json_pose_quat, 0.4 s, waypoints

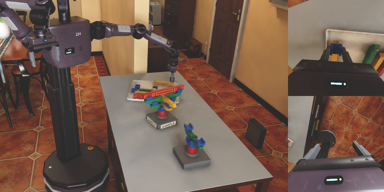R 409 -305 496, 0 1 -100, 0 -100 -1, 110. L 306 755 70, 0 0 -100, 66 -75 0, 37. Base. Camera 1642 -834 977, -64 61 -46, 68 73 2
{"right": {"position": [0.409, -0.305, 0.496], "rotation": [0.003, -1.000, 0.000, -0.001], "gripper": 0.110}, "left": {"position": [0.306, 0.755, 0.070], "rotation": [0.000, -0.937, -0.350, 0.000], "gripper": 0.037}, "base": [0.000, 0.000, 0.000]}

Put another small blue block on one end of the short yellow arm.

{"right": {"position": [0.410, -0.305, 0.496], "rotation": [0.000, -1.000, 0.000, 0.001]}, "left": {"position": [0.305, 0.754, 0.062], "rotation": [0.001, -0.938, -0.345, 0.000], "gripper": 0.000}, "base": [0.001, 0.000, 0.000]}
